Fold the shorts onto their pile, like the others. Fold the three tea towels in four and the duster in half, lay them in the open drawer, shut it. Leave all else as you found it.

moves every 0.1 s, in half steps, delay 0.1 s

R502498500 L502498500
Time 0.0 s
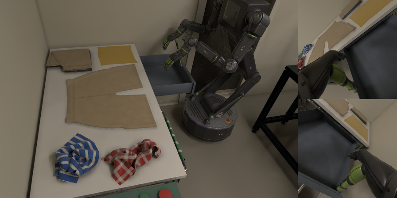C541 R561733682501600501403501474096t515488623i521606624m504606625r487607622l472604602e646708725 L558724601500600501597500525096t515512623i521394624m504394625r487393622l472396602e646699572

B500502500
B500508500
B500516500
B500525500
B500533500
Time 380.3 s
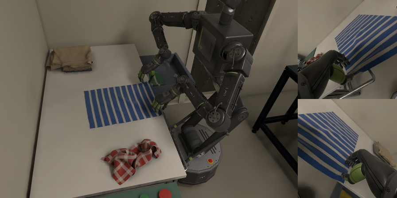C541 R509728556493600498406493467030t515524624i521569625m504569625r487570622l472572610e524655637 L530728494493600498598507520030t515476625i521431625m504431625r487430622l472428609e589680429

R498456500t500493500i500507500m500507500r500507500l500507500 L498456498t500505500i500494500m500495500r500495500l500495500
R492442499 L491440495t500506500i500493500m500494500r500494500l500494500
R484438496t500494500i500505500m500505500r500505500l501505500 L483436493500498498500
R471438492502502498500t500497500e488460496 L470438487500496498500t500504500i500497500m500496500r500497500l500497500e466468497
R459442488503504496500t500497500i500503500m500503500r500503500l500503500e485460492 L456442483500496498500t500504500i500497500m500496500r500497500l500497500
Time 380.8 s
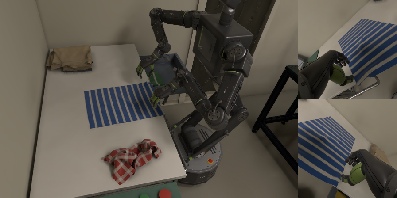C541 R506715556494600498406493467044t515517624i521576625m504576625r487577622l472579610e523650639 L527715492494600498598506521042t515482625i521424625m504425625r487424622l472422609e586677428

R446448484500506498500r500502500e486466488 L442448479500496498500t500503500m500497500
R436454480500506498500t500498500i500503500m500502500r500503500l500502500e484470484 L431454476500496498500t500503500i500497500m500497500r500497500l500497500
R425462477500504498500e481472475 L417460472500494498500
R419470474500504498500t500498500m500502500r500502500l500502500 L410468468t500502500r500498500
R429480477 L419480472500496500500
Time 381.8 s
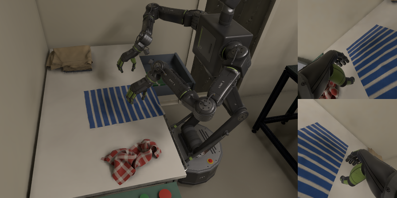C541 R479701548497600499404497473052t515513624i521580625m504581625r487581622l472583610e516639630 L497701482497600498596504526051t515487625i521420625m504420625r487419622l472418610e571665430

hold
hold
hold
hold
R492508497 L496510497
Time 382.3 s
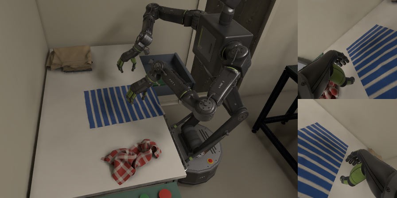C541 R479701547497600499404497473052t515513624i521580625m504581625r487581622l472583610e516639630 L497701482497600498596503526051t515487625i521420625m504420625r487419622l472418610e571665430

R481522495i500501500 L487522494502502500500i500499500m500499500r500499500l500499500
R469536493 L477536493
R463544492500502500500t500499500r500501500 L473544490500504498500t500501500
R465550491e490516474 L477552491
R471552492500500500500m500501500l500501500e491516476 L481552491500504500500i500499500l500499500
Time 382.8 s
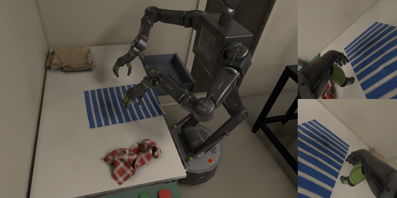C541 R471710546497600499404497473052t515513624i521581625m504581625r487581622l472583610e515643626 L491710480498600499597502524052t515487625i521419625m504419625r487419622l472417610e571668432

R481552495 L487554494502504500500
R488554498500500500500 L492556497
R492556497 L496556499e502518510
R496556497 L500556500e502516510
R498548500 L500546498
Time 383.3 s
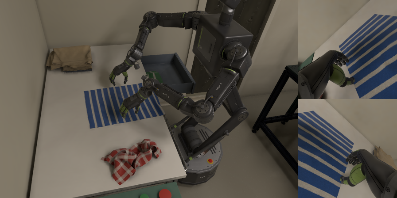C541 R466726545498600500404498473053t515513624i521581625m504581625r487582622l472584610e514650620 L488726479498600500597501522053t515487625i521419625m504419625r487419622l472416609e572673434

R500534500 L502534500
R502516498 L502516500
L502504500500502500500
hold
hold
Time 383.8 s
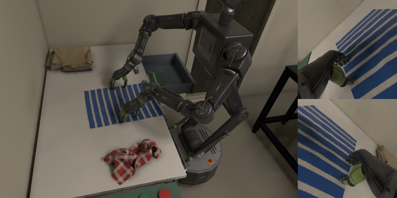C541 R466732544498600500404498473053t515513624i521581625m504581625r487582622l472584610e514654618 L488732479498600500598501522053t515487625i521419625m504419625r487419622l472416610e573676436

hold
R502500502 L502500500
R502502500 L502504500
R502504500 L502506500
R502506500 L504506501t501500500
hold
Rt501500500 L502506500
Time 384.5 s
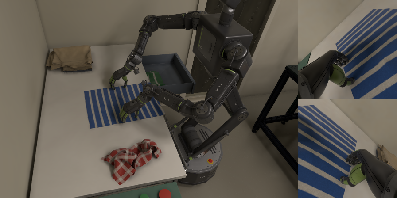C541 R466733544498600499404498473053t514512624i521581625m504581625r487582622l472584610e514655618 L488733479498600500598502522053t514487624i521419625m504419625r487419622l472416610e573676436

Rt501500501
Rt502500501
Lm500499500
Lt502501500
Rr500497500l500496500 Lt502499500i500501500m500501500r500504500l501505500
Rt501507499i500496500m500499500r500494500l500493500 Lt501491499i500505500m500503499r500506500l501507500
R504504501t501503500i500498501m500498501r500498500l500498500 Lt502482498i500509499m500505499
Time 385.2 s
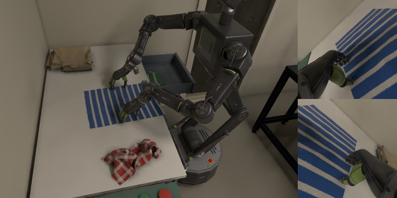C541 R466733544498600500404498473054t514512625i521581625m504581625r487581622l472584610e514654618 L488733479499600500598501522054t514488624i521419625m504419625r487419622l472417610e573676436

Rt501510499i500495500m500498500r500496500l500497500 Lt502476496i499512499m500507499
Rt501503500i500498500m500496500r500499500l500500499 L502506500t502479496i499511498m500507499r500504500l500503500
Rt501512499i500494499r500496500l500496500 Lt501490498i500507499m500507499r500506500l500505500
Rt502522496i500488498m500493499r500496500l500496500 Lt500500501i500503500m500505500r500507500l500507500
Rt502525495i500487498m500493499r500496500l500496500 L504504501t499506502m500503501r500506500l500507500
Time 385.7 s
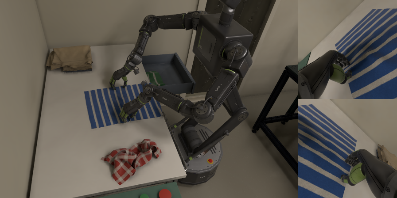C541 R466733544498600500404498473044t515518624i521576625m504578625r487576622l472578609e514655618 L488734479498600500598502522018t516463620i520433623m504428623r487427622l473425609e573677436

R502504502t501514497i500492499r500495500l500495500 L504506501t499507502i500499501r500505500
Rt500501500i500497500m500496500r500493500l500493500 Lt499506502m500501501r500504500l500504500
R502502500t499494503i500500501m500497501r500493500l500493500 Lt500506502
Rt499493503i500501501 Li500498501
R502504500t499494502r500497500l501497500 L504508499r500501500l500501500
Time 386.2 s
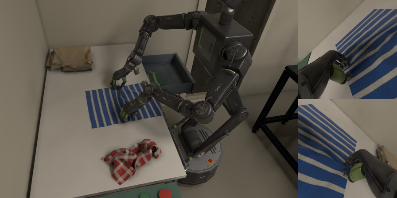C541 R466733544497600499404497473015t516536621i521564624m504570624r487567622l472569609e514655618 L487733479498600500598502522020t516468622i521433624m504431624r487435622l473433610e573677436

Rm500498501r500497500l501497500 Lt500505502
Rt500495501 Lt500506502
Rt500493502i500502501m500501501r500501500l500501500 Lt500507502i500498501m500499501r500498500l499498500
Rt500490502i500506501m500504501r500507500l499507500 L506508499t499510502i500496501m500497501r500493500l499493500
Rt500487502i500509501m500506501r500511500l500511500 Lt499512501i500494500m500495500r500490500l500491500
Rt499486501i500509500m500506500 L504508499t500511501m500495500l500492500
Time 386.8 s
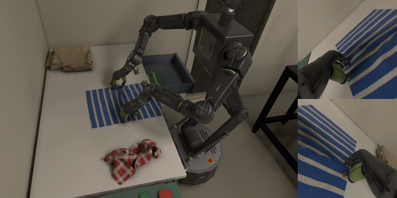C541 R466733544497600499404497473022t516531623i521567625m504569625r487567622l472569609e514655618 L488733479498600500598502522025t515471623i521430626m504430625r487432622l472430610e573677436

R504506503t499486501i500507500m500506500 Lt500511501i501495500m500496500
Rt499486501i500503500m500505500l500502500 L504506501t500511501i500498500
R506504503t500488501i500500501 Lt500510501
Rt500495501i500496500m500498500r500498500l500498500 Lt500504501r500504500l500504500
Rt501509499r500496500l500496500 Lt501491500i500504500m500502500r500505500l500505500
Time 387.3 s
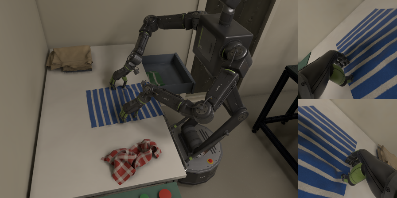C541 R466733544498600499404498473041t515519624i521575626m504576625r487574622l473576609e514655618 L487733479498600500598502522039t515480624i521425625m504426625r487426622l472424610e573677436

Rt502524496i500490498m500494499 Lt502479496i500510498m500505499
Rt503534490i500486496m500492498 L504508499t503469491i500515497m500508498
Rt503531489i499484496m500491498r500497500l500497500 Lt503471490i500515497m500509498r500502500l500503500
Rt502517494m500492499r500495500l500495500 Lt502485495i500509498r500504500l500504500
R502502500t500501501i500495499m500496500r500494500l500494500 Lt500500502i500503500m500503501r500505500l500505500
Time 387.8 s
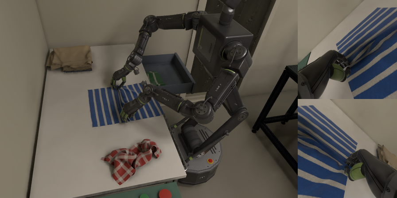C541 R466734544498600499404498473001t517548617i521562623m504565623r487569622l472571609e514655618 L487734479498600500598502522001t517452617i521439623m504434623r487431622l472430610e573677436

Rt500496503i500497500m500498501r500494500l500494500 L504504501t499505503i500501500r500505500l500505500
Rt499493504i500499501l500495500 L504506501t499508504i500500501r500504500l500504500
R502504500t499492504i500500501m500500501r500497500 Lt499508504m500501501r500504500l500504500
Rt499493503r500497500l500497500 Lt499507503i500498501
Rt499494502i500502501 L504508501t499505502r500502500l500502500
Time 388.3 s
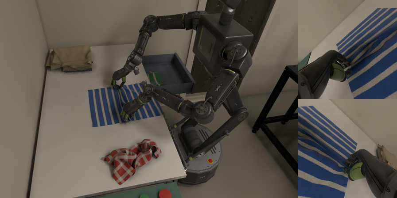C541 R466733544497600499404497473005t516542621i520561624m504563624r487562622l472563609e514655618 L487733479498600500598502522007t516459622i521439624m504436624r487438622l472436610e573677436

Rt499495502r500498500 Lt499505501m500500501r500502500l500502500
R504506501t499493502i500503501m500501501r500501500l500501500 Lt499507502i500498501r500499500l500499500
Rt499490502i501504501m500502501r500505500l500505500 Lt499510502i500496501m500498501r500496500l500496500
Rt499487502i501505501m500503501r500507500l500507500 Lt499512502i500496501m500497501r500493500l500493500
R504506501t499487502i501505501m500504501 L504508499t499512502i500495501
R504504503t500487503i500505501 L504508499t500512502m500497501
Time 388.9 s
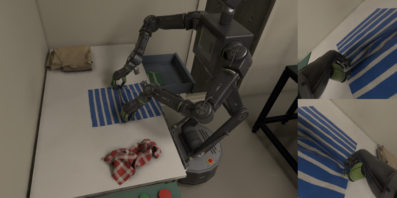C541 R466733544497600499404497473012t515536622i521563625m504564625r487564622l472566609e514655618 L487733479498600500598502522013t515464623i521436625m504436625r487436622l472434610e573677437

Rt500494502i500502500m500501500r500496500l500496500 Lt500505502i500498501m500499501r500504500l500504500
Rt501502501i500497500m500498500r500494500l500494500 L506508499t500498500i500502500m500501500r500506500l500506500
Rt501510498i500493498m500496499 L506508501t501492498i500505498m500503499
Rt502516495i499490498m500495499 Lt501488497i500508498m500504499
R502504500t502518493i499490497m500495498r500498500l500498500 L504506499t502487496i500507498
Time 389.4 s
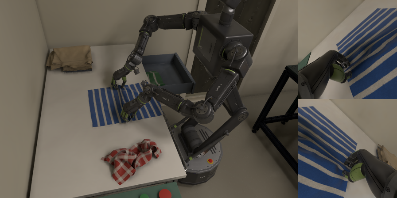C541 R466733544498600499404498473015t515534623i521564625m504565625r487561622l472563609e514655618 L488733480498600500598502522015t515466623i521436625m504435625r487438622l472437610e573677437

Rt502516493i499491497m500495498 Lt502482493i500509497m500505499
Rt502516493i500490497m501495499r500498500l500498500 L504504501t503477488i499513495m500507498r500502500l500501500
R504502501t503523488i500486495m501493498 L504506501t503475486i499515494m501508497l500502500
Rt503524487i500485494 Lt503477487
Rt502522489m500493498r500498500l500498500 Lt503478488i500515495m501507498r500502500l500502500
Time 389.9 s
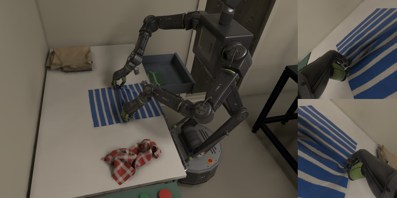C541 R466733544497600499404497473000t517544620i521558624m504560624r487559622l472561609e514655618 L487734480498600500598502521000t516454620i520441623m504440623r487440622l472438610e573677437

R502504500t503524487i499483494m500492498r500497500 Lt504475485i500518493m500508497
Rt503525486i498482493m500491497l500497500 Lt504472483i500520492m500510497r500502500l500502500
R502506500t503529483i498480492m500490496 L502508498t504470481i499521491m500510496
Rt504532480i498478490m500489495r500498500
Rl501499500 Lt503470481i498522491m501509496r500502500l500501500
R504506501t504533479i498477490m501489495l500499500 L504506499t505470481l500501500
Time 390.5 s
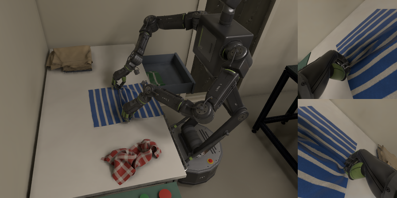C541 R466733544497600499404497473000t515545621i518559624m503558624r487556622l472557609e514655618 L487733480498600501598502521000t515453620i518440624m503443623r487443622l472441610e573677437

Rm501489495r500498499 L505508497
R500498500500500500500l500499500 L502500500500500500500t505470481i504525490m501509496r500501500l500502500
Ri501476489
Ri500475489m501488495l500499500 Li502526489
Rt505533479 Lt502471481m501506498r500501500l500501500
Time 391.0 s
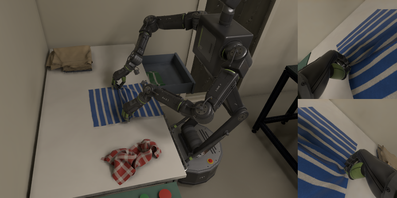C541 R466733544497600499404497473000t516545621i519559625m504558624r487554621l472556609e514655618 L487733480497600501598502521000t520450619i523438625m504448622r487445622l472443610e573677437

Li496527488r500502500l500501500
Rr500499500l500499500 Li496528488m500504498
Rt505534478 Lt501471480m500505498l500501500
hold
R502496500r500499500 L502498498r500501500l500501500
R504486501 L502488498t502470480i496529488
R504472503i500474488m501488495 L502472498500498500500m500505498
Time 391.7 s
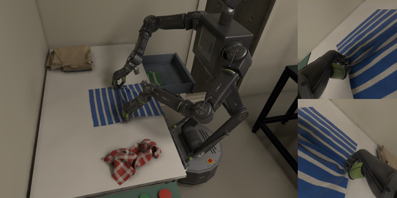C541 R466733544497600499404497473000t516545621i520559625m504558624r487554622l472555609e514655618 L487733480498600501598502521000t520450620i523438626m504450622r487447622l472445610e573677437

R504456503500498502500 L504454499498496502500i496529487r500501500l500501500
R506446503t505534478 L504446499498496502500t502469479
R508444503500498500500i500474488m500488494r500499500 L504444501498496500500i496530486r500501500l500502500
R508446503500498500500e498468512 L504444501498496502500
R510446503499500504500l500499500 L506446501499498504500
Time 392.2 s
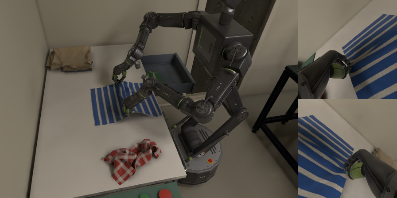C541 R467722544497600499404496472000t517546621i520559625m505557625r487553622l472555609e514650622 L488722480497600499597503524000t520450620i523438627m504452621r487448622l472446610e572673435

R512446504499500506500 L508446501499500506500
R514444504499500508500m501487494 L512446502497500508500e498478488
R516446504499500508500 L514446502497500508500
R518448505497500508500 L514446504499500508500
R516448504497500508500 L516448504499500508500
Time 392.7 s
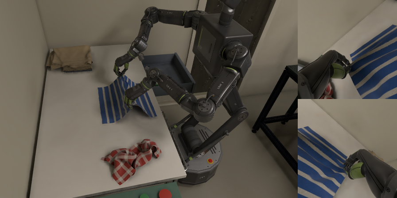C541 R469707545491600498405491472000t517546621i522559625m505557625r487552622l472554609e515643626 L490707480491600497596509525000t519449620i522438627m504452621r487449622l472447610e572668432

R518450505499500506500 L516448504497500506500
R519450505499500506500e504474513 L518450505497500506500
R523450505499500506500 L519452505499500506500
R525452508499500506500 L521452505499500506500
R527452508499500506500 L525452506499500506500
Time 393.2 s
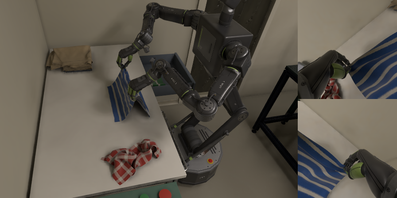C541 R475692547484599496405483472000t518546621i522559625m505557625r487552622l472554609e517637632 L494692481484599496595517525000t519449620i522438627m504452621r487449622l472447610e572664429

R529454508499500506500 L527454506497500506500
R531454509497500506500 L527454508497500506500e497480493
R533456509497500506500 L529454508499500506500e497480493
R535456509499498506500 L533456509499500506500e499484494
R533460509499498506500 L531460509499500506500
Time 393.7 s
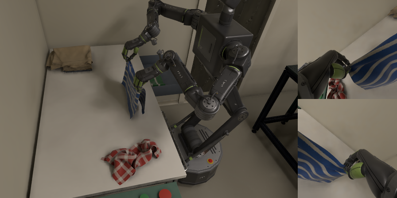C541 R481681549479597494406478473000t518546621i522559625m505557625r487552622l472554609e520634635 L500681483479597494594522524000t519449620i522438627m504452621r487449622l472447610e572660427

R527468506499500504500 L525468506
R518480505500500502500 L518480503498500502500
R508490501 L508490501
R504496501 L504496501
hold
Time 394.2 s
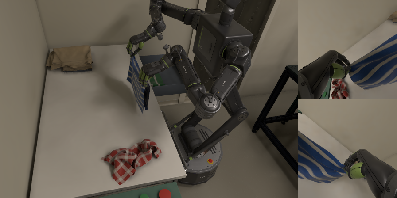C541 R487674550475597493407474472000t518546621i522559625m505557625r487552622l472554609e521631638 L505674484475597493594526524000t519449620i522438627m504452621r487449622l472447610e571658427

hold
hold
hold
R502496498 L502498500
hold
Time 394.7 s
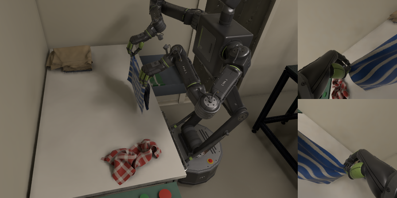C541 R487674550476597493407475472000t518546621i522559625m505557625r487552622l472554609e521631638 L506674484476597493594525524000t519449620i522438627m504452621r487449622l472447610e571658427

hold
hold
hold
hold
hold
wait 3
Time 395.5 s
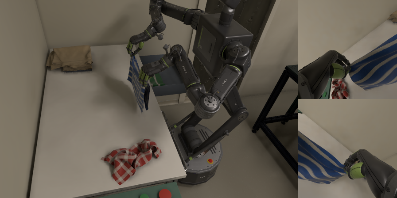C541 R487674550476597493407475472000t518546621i522559625m505557625r487552622l472554609e521631638 L505674484476597493594525524000t519449620i522438627m504452621r487449622l472447610e571658427

hold
hold
hold
hold
hold
hold
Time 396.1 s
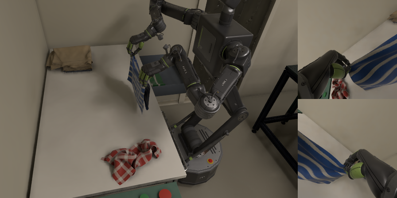C541 R487674550476597493407475472000t518546621i522559625m505557625r487552622l472554609e521631638 L505674484476597493594525524000t519449620i522438627m504452621r487449622l472447610e571658427

hold
hold
hold
hold
hold
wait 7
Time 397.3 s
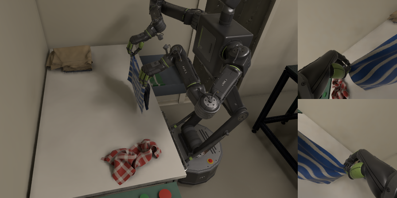C541 R487674550476597493407475472000t518546621i522559625m505557625r487552622l472554609e521631638 L505674484476597493594525524000t519449620i522438627m504452621r487449622l472447610e571658427

hold
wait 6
R512502502500502502500 L512502504500500502500
R521506505499502504500 L521506505499500504500
R529514506499500506500 L527512506499500504500
R531520507499500506500 L529518508499500506500
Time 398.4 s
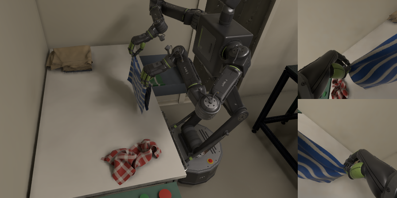C541 R490675551473596493408473473000t518546621i522559625m505557625r487552622l472554609e521632638 L508675485474596493593527524000t519449620i522438627m504452621r487449622l472447610e572659427

R525528508e501512504 L523528507
R516534504e502512502 L516534504e508512499
R508536501 L510536501e514516498
R504534499 L504534499e516518498
R490530497 L490532497e512512500
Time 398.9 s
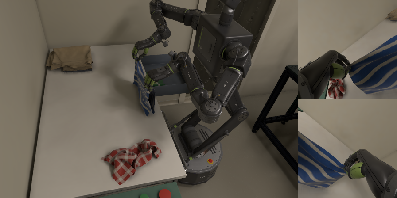C541 R494684552472596493408471473000t518546621i522559625m505557625r487552622l472554609e521636638 L512684486472596492593529524000t519449620i522438627m504452621r487449622l472447610e576663426

R477526493 L477526493
R469516491 L467516491
R465510491 L465510489
R463504489 L465504489
R465502489498500498500 L465502491502500498500
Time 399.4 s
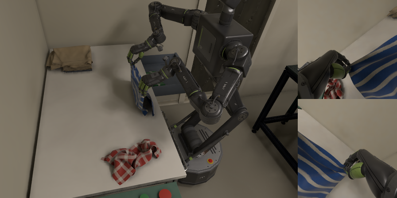C541 R486690550472596493408471473000t518546621i522559625m505557625r487552622l472554609e520639636 L504690484472596492593529524000t519449620i522438627m504452621r487449622l472447610e577665426

R465502489 L465502491
R465502491500500498500 L465502489500500498500
R463500490 L463500489
R463498489 L463498489
R471498490500500500500 L471498492500500500500e487490504
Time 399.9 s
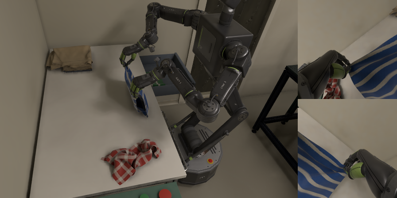C541 R475691547474596493408473473000t518546621i522559625m505557625r487552622l472554609e518639633 L494691481474596493593527524000t519449620i522438627m504452621r487449622l472447610e574665428

R479498493500500498500 L479498495
Re495492491 L490498497
R500496500 L500496498500500500500
R502498500500500502500
R502498500 L502498500
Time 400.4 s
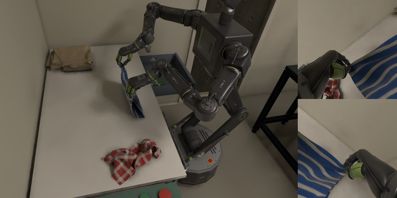C541 R471691546475597493407474473000t518546621i522559625m505557625r487552622l472554609e517638631 L490691480475597493593526524000t519449620i522438627m504452621r487449622l472447610e572663429

hold
hold
hold
hold
hold
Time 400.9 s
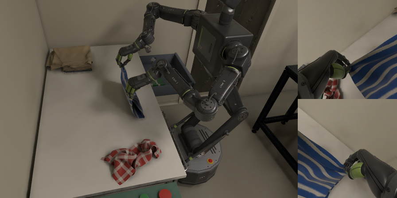C541 R471691546474596493407474473000t518546621i522559625m505557625r487552622l472554609e517638631 L490691480475596493593526524000t519449620i522438627m504452621r487449622l472447610e572664429

hold
hold
hold
hold
hold
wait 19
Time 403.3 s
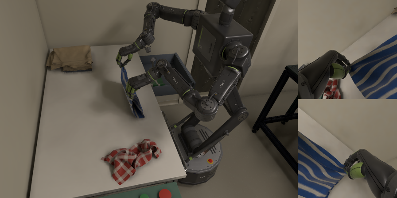C541 R471691546474596493407474473000t518546621i522559625m505557625r487552622l472554609e517638631 L490691480475596493593526524000t519449620i522438627m504452621r487449622l472447610e572664429

hold
hold
hold
hold
hold
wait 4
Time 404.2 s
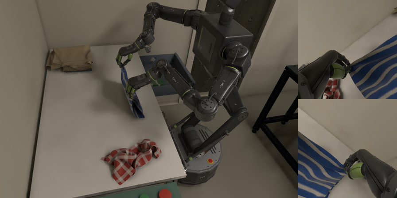C541 R471691546474596493407474473000t518546621i522559625m505557625r487552622l472554609e517638631 L490691480475596493593526524000t519449620i522438627m504452621r487449622l472447610e572664429

hold
hold
hold
hold
hold
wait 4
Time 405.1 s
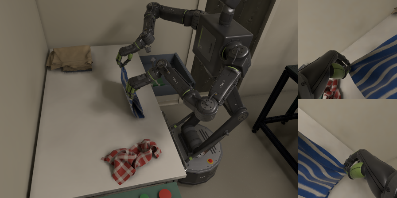C541 R471691546474596493407474473000t518546621i522559625m505557625r487552622l472554609e517638631 L490691480475596493593526524000t519449620i522438627m504452621r487449622l472447610e572664429

hold
hold
hold
hold
hold
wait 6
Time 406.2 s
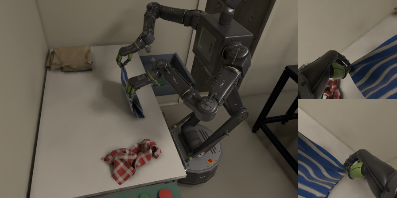C541 R471691546474596493407474473000t518546621i522559625m505557625r487552622l472554609e517638631 L490691480475596493593526524000t519449620i522438627m504452621r487449622l472447610e572664429

hold
hold
hold
hold
hold
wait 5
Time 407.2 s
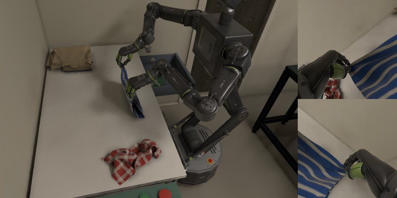C541 R471691546474596493407474473000t518546621i522559625m505557625r487552622l472554609e517638631 L490691480475596493593526524000t519449620i522438627m504452621r487449622l472447610e572664429

hold
hold
hold
hold
hold
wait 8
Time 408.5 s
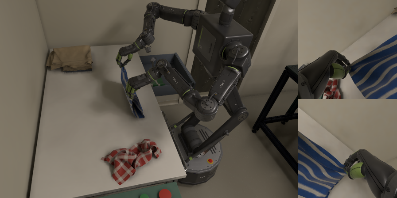C541 R471691546474596493407474473000t518546621i522559625m505557625r487552622l472554609e517638631 L490691480475596493593526524000t519449620i522438627m504452621r487449622l472447610e572664429

hold
hold
hold
hold
hold
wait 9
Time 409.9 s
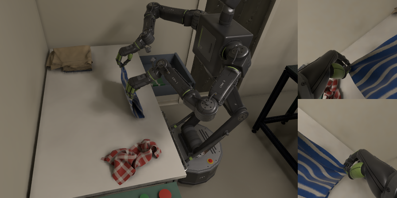C541 R471691546474596493407474473000t518546621i522559625m505557625r487552622l472554609e517638631 L490691480475596493593526524000t519449620i522438627m504452621r487449622l472447610e572664429

hold
hold
hold
R502496500 L502496500
R502490500 L502488500502496500500
